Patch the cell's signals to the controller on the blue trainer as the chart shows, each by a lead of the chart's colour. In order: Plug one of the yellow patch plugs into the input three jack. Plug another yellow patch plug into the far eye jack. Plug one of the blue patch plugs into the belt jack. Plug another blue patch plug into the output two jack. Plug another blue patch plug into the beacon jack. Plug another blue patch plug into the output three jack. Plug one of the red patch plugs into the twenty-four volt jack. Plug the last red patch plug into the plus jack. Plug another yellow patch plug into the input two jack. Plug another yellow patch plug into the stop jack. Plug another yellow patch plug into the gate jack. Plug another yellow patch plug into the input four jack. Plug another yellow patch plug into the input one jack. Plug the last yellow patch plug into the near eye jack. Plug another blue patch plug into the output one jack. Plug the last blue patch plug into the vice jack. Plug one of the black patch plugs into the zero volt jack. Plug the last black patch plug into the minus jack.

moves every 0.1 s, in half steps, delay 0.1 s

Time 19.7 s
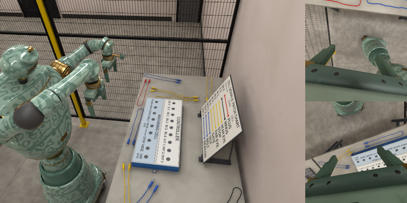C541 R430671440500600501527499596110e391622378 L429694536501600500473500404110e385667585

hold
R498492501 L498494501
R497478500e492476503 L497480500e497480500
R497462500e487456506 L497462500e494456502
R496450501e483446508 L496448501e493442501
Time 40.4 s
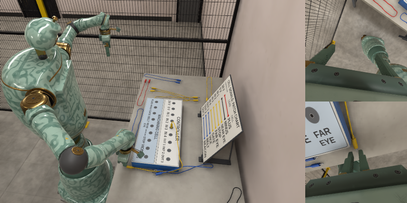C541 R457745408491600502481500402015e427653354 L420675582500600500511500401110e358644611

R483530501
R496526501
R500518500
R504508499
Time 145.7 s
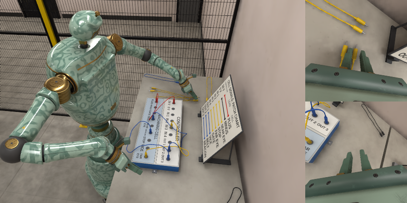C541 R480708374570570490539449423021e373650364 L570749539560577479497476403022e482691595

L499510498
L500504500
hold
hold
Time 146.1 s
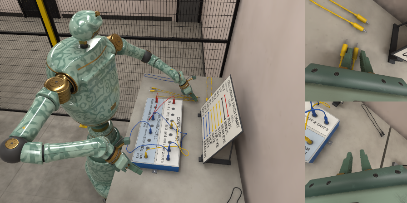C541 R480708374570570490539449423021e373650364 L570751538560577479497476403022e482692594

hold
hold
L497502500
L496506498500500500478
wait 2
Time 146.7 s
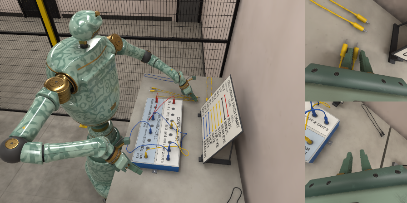C541 R480708374570570490539449423021e373650364 L570752538561577480497477403012e482692593

hold
hold
hold
L497470500
L497434500
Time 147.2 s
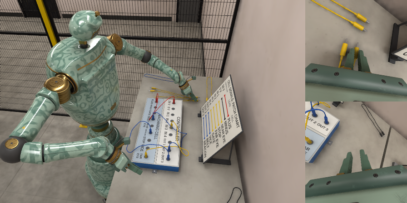C541 R480708374570570490539449423021e373650364 L569751538561577480497476403012e481693593

L500404503
L498390501
L498384501
L500388500
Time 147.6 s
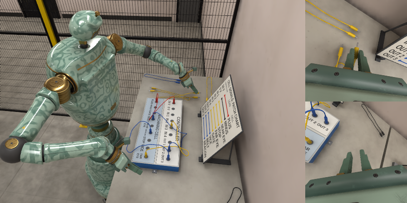C541 R480708374571570490539449423021e373650364 L569731538561577479497476403012e483686598

L500402500
L500424500
L500456500
L500484500
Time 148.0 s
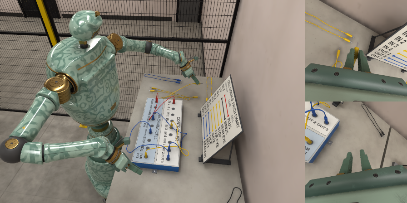C541 R480708374570570490539449423021e373650364 L569712538561577479497476403012e486678601

hold
hold
hold
L484504487492496506500e501496502
L470510472481490515500
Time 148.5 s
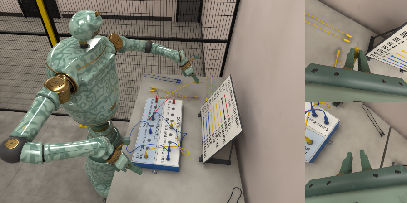C541 R480708374570570490539449423021e373650364 L569711538561577479497476403012e486678601

L458514457470486524500
L451516445462482533500
L449500439460478537500
L450482440461478538500
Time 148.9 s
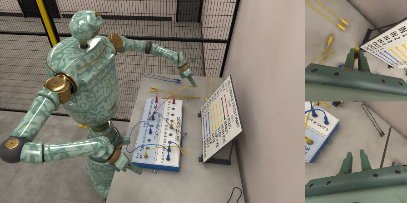C541 R480708374570570490539449423021e373650364 L560714527548581467516455412012e487679600

L450476440463478540500
L453482440464478541500
L454490442465476543500
L454494442468476543500
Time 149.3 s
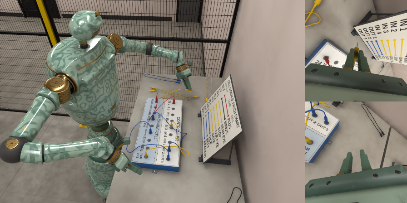C541 R480708374570570490539449423021e373650364 L551711516533582454541443429012e488680597

L454496442469478545500
L454498442470478546500
L454498442473476547500
L454498442476476550500
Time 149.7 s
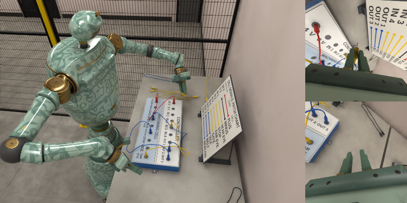C541 R480708374570570490539449423021e373650364 L541710504516578440570448451012e490682593

L454494442477478549500
L454490442479480550500
L454498442481480551500
L455514444483480549500
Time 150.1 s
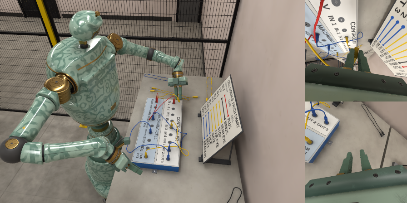C541 R480708374570570490539449423021e373650364 L531709491500570428592472472012e491686588

L464552455487484538500e480546472
L475586469493490526500e469556474
L486590483496494514500
L495570494
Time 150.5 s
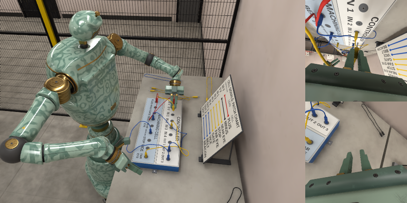C541 R480708374570570490539449423021e373650364 L523719481489561422599499485012e488694582

L497540500
hold
hold
hold
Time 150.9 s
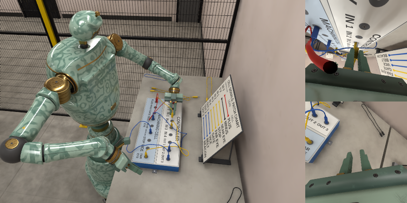C541 R480708374570570490539449423021e373650364 L523729480488560421599501486012e485698581

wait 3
L500498500
hold
hold
L499510498
L500520497
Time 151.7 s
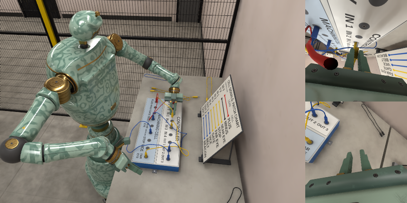C541 R480708374570570490539449423021e373650364 L523729480489560421599501486012e485699580

L500518497
L499512498
L498510501
L498510501
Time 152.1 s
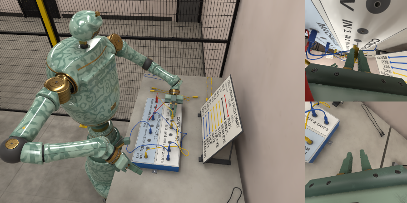C541 R480708374570570490539449423021e373650364 L523733479488560421599501486012e484700579

L500510500
L500510500
hold
hold
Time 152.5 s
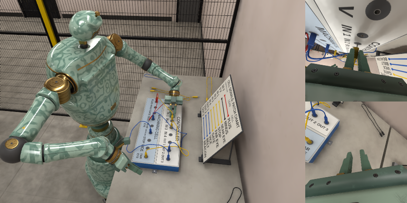C541 R480708374570570490539449423021e373650364 L523735479488560421599501486012e483700579

hold
L501512502502500499500
L500518503503500498500
L500516500
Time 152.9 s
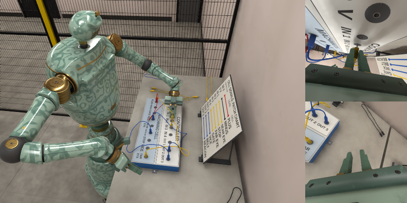C541 R480708374570570490539449423021e373650364 L522736479488560421599500486012e483701579

hold
L501510502503500500500
hold
hold
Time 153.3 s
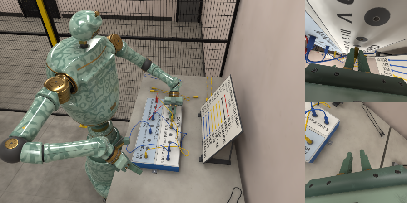C541 R480708374571570490539449423021e373650364 L522736479488560421599500486012e483701579

L500514503504500499500
L500518503507500499500
L500518503
hold
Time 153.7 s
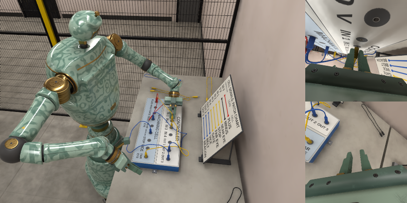C541 R480708374571570490539449423021e373650364 L522737479489561421599500486012e483701579

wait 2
L500506503502500499500
L501502502500500500500
L501498502498500501500
L500494500
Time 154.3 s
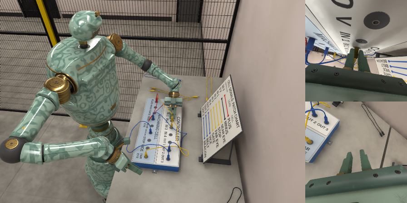C541 R480708374570570490539449423021e373650364 L522738479489561421599500486012e483701578

hold
hold
hold
L500496503
L500498503497500500510
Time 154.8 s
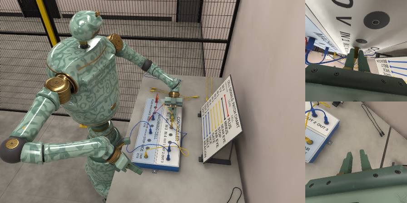C541 R480708374570570490539449423021e373650364 L522738479488561422599501486012e483701578

hold
L499498506
L503476523
L504450540
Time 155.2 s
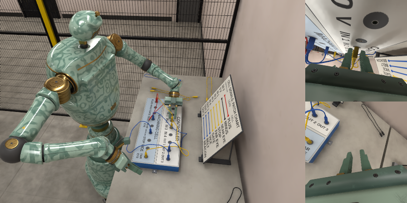C541 R480708374570570490539449423021e373650364 L523737480488560421599500486022e483701579

L503418536
L500396523
L502386519e526452526
L507388525502502499500e523450525
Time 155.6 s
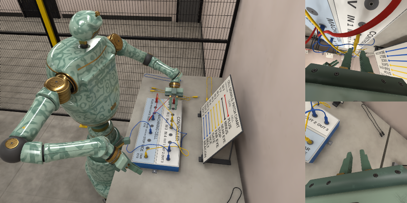C541 R480708374571570490539449423021e373650364 L524718487489560421599500486022e487691589

L516396543505504491500e524442530
L526410559511508478500e519438533
L538442570518514465500e511446530
L547472572524518456500e504458525
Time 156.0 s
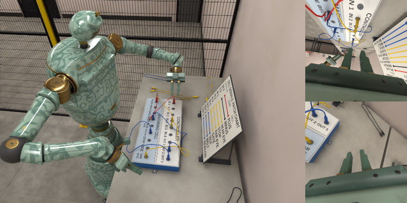C541 R480708374570570490539449423021e373650364 L527699495492564424598493483022e490681594

L549492571528520452500e502470519
L547496565530522454500
L546498561532522454500
L545500556534524455500
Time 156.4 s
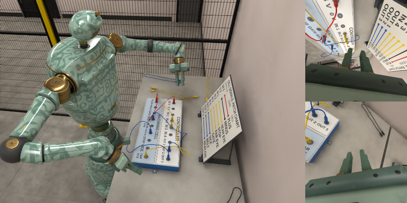C541 R480708374570570490539449423021e373650364 L537695510506578438587466466022e491674599

L542502553534524455500
L543502550535524457500
L543504550537526460500
L541508549539526462500
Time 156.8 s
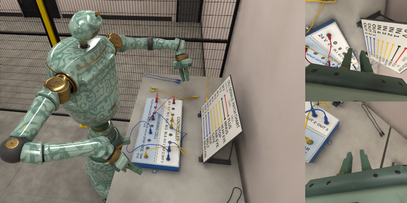C541 R480708374570570490539449423021e373650364 L548696523526587458562451438022e491670600

L541520549539526462500
L542530546540526463500
L542540546541526465500
L540544545542526466500
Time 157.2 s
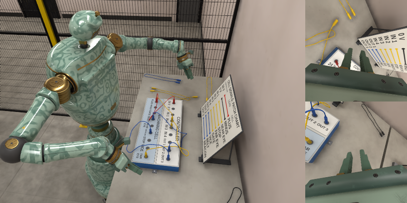C541 R480708374570570490539449423021e373650364 L557701533544587477534460415022e489672601

L540542545545526470500
L541542542545524470500
L536566535540520473500
L529592530532516480500
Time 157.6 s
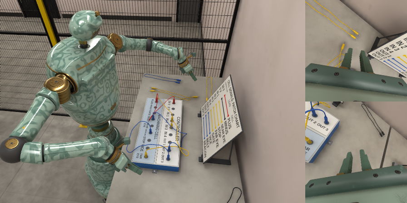C541 R480708374570570490539449423021e373650364 L566711543560580494510485402022e487676601

L520608522523512487500
L513612513514508492500
L505600506
L501576502
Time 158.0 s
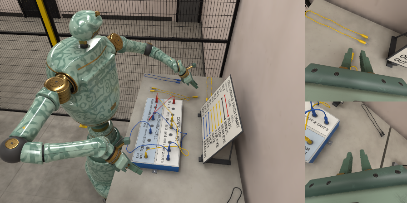C541 R480708374570570490539449423021e373650364 L570730547566575501502500400022e485682599

L498544501499500498500
L497516500
hold
hold
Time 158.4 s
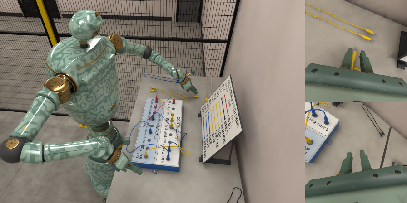C541 R480708374570570490539449423021e373650364 L571741547567575501501500400022e483687597

hold
hold
L500514500
L501530502500502500500
L501540502
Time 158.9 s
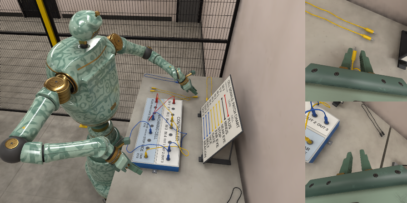C541 R480708374570570490539449423021e373650364 L571744547566575501501500400022e483688596

L501540502500502500500
L500534500
L499524498
L500516500
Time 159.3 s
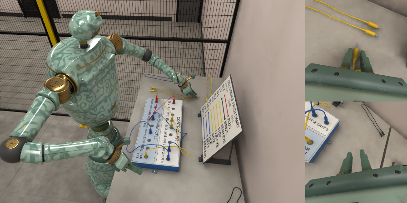C541 R480708374570570490539449423021e373650364 L571751547566575500500500400022e483690595

L500510500
hold
hold
L500508500
L500508500500500500478
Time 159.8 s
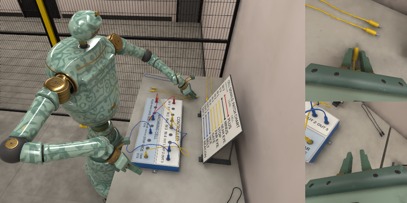C541 R480708374571570490539449423021e373650364 L571752547567574501500501400022e482691594

hold
hold
hold
hold
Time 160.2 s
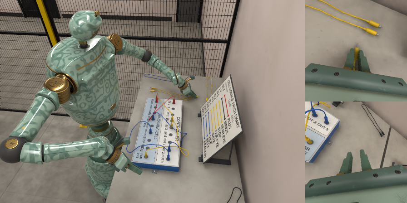C541 R480708374571570490539449423021e373650364 L571752547567574501500501400012e482691594

hold
L499474498
L499436498
L501402502e511456530
L498386501
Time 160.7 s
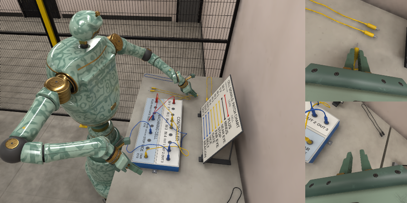C541 R480708374570570490539449423021e373650364 L571744547567574500500500400012e483686598

L498380501
L498384501
L498400501
L500420500
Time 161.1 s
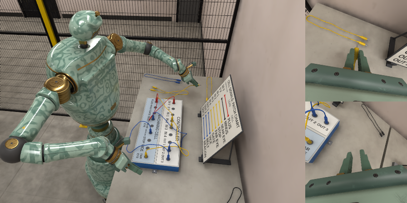C541 R480708374570570490539449423021e373650364 L571722547567574500500500400012e485679601

L500454500
hold
L501496502
hold
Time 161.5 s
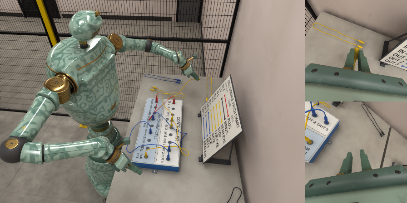C541 R480708374570570490539449423021e373650364 L571711547567574500500500400012e487676602

hold
hold
hold
L482504481505506503500
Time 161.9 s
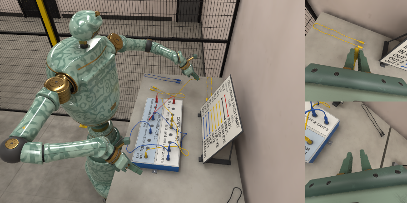C541 R480708374570570490539449423021e373650364 L571711548567574500500500400012e487676602

L465506459511516507500
L452504439520530509500
L443496428527542512500
L438478424532550511500
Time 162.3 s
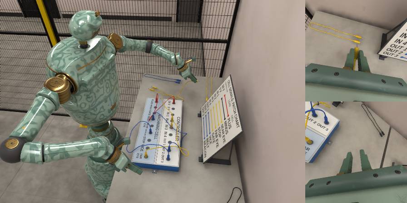C541 R480708374570570490539449423021e373650364 L565712540564577499488508401012e488677600

L440462428532552511500
L444468432532552508500
L447484433532552508500
L448494434531552506500
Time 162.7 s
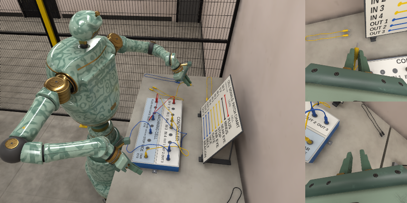C541 R480708374570570490539449423021e373650364 L550706522556582494448530420012e495677591

L448496434530552502500
L447498437528552500500
L449500439528552500500
L453500440530552499500
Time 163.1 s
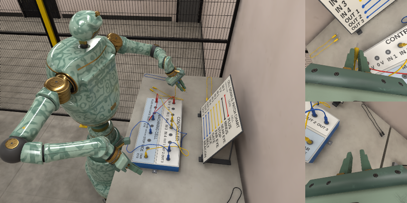C541 R480708374570570490539449423021e373650364 L541705510553585492424542450012e498677584

L453498440529552498500
L451496442528554496500
L451496442526552494500
L452494443528552493500
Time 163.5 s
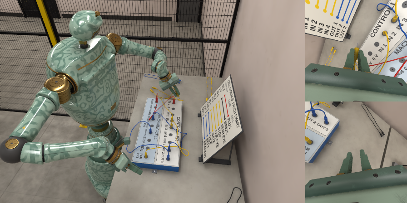C541 R480708374570570490539449423021e373650364 L530705497550586490414550493012e503677573

L454494442529552492500
L454494442528552490500
L454496442527552489500
L454496445526552487500
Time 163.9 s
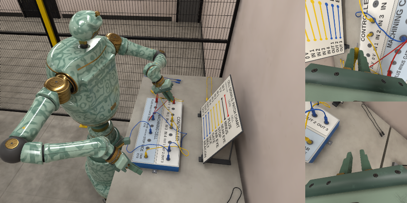C541 R480708374570570490539449423021e373650364 L519704483552585487425552541012e506676557

L454494445527552486500
L455494444529552485500
L455496444528550483500
L456496445528550483500e500476436
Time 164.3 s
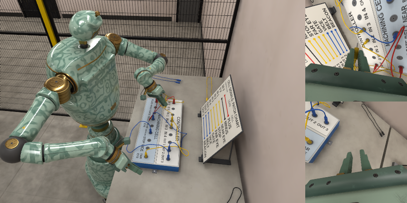C541 R480708374570570490539449423021e373650364 L509703470556582484454546576012e506674543

L455494446528550480500
L456494445527548479500
L456496445527548479500e489472435
L455496444528548478500
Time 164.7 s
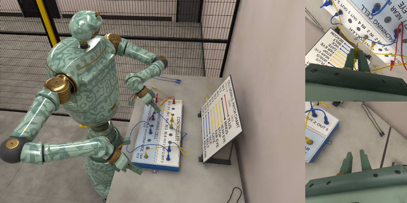C541 R480708374570570490539449423021e373650364 L501702460560577480487534593012e505671532

L455502444530548476500
L455526444527544476500
L459554448523540477500
L467584462516530482500
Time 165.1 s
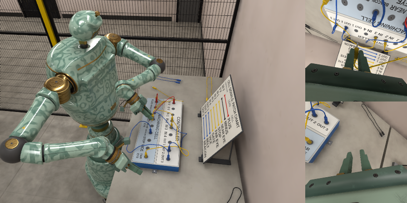C541 R480708374570570490539449423021e373650364 L491704447566571475524512596012e501668519

L479602476510520490500
L487594487e476548499
L493576495500504500500
L496544501
